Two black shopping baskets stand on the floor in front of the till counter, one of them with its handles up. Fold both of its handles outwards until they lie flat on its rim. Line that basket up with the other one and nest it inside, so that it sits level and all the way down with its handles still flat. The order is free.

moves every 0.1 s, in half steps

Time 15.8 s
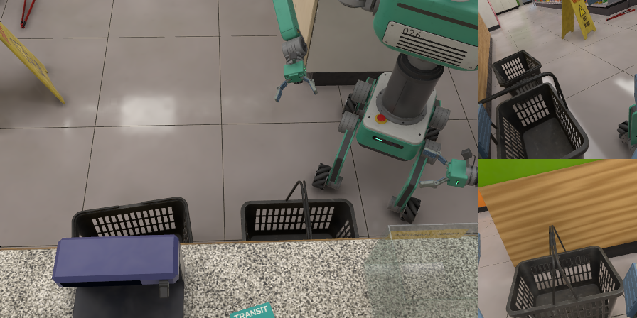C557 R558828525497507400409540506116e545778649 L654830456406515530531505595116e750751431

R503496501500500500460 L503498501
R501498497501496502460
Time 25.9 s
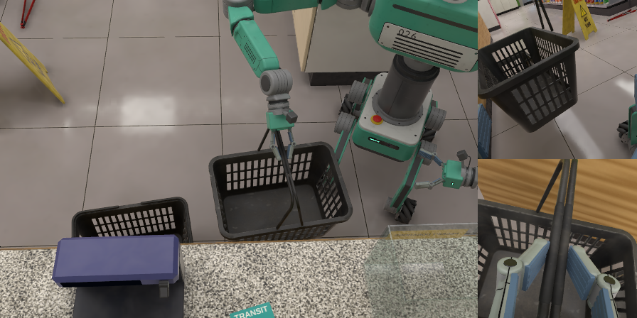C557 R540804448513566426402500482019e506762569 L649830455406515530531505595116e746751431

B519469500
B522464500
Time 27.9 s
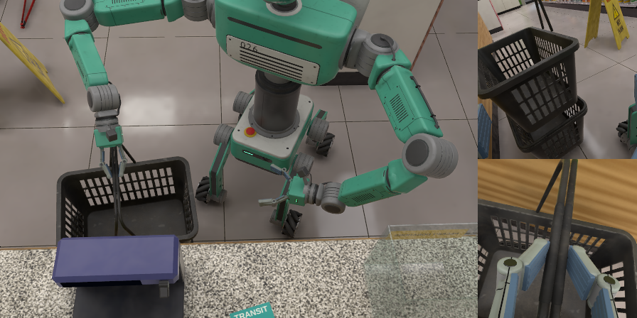C557 R419805432513566426402500482019e386762552 L528830439406515530531505595116e625751414

B509485500
B505491500
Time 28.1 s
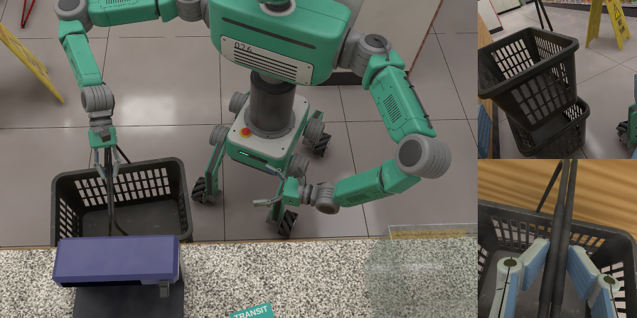C557 R415805431513566426402500482019e382762551 L524830438406515530531505595116e621751414

hold
hold
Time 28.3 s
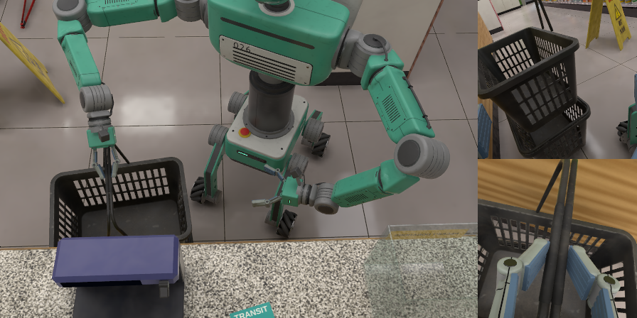C557 R415805431513566426402500482019e380762551 L524830438406515530531505595116e620751414

hold
hold
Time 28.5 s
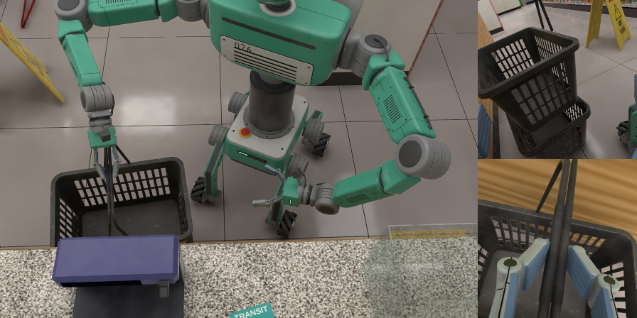C557 R416805431513566426402500482019e381762551 L524830438406515530531505595116e620751414

hold
R501506502
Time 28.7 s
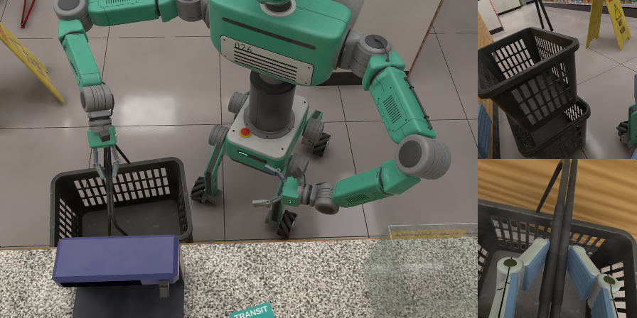C557 R415805431513566426402500482019e381762552 L524830438406515530531505595116e620751414

R499522498
R496546495
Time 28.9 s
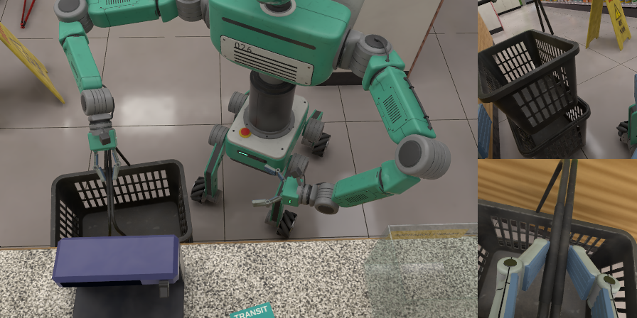C557 R415809430513566426402500482019e381763551 L524830438406515530531505595116e620751414

R495562493
R499578496
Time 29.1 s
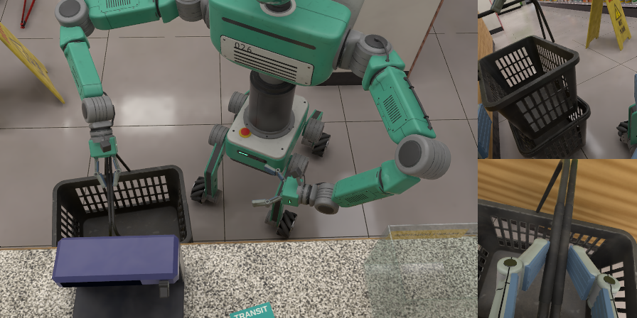C557 R414818430513566426402500482019e381765550 L524830438406515530531505595116e620751414

R500582500
R502586506e508542488
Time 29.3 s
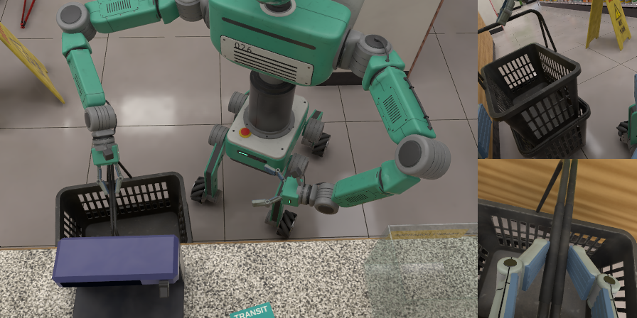C557 R414825429513566426402500482019e382769548 L524830438406515530531505595116e620751414

R503588507500500500500e511550489
R505588507
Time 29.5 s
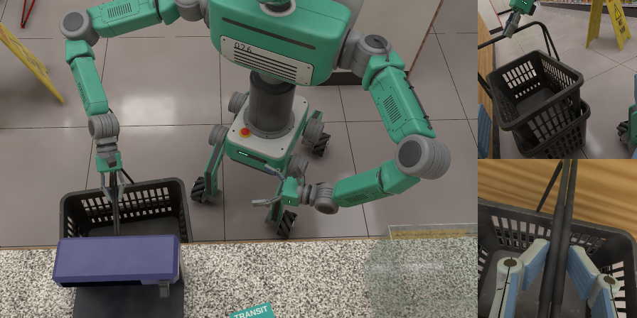C557 R414838430514566426402500482019e383774548 L524830438406515530531505595116e620751414

R503586507
R503572507
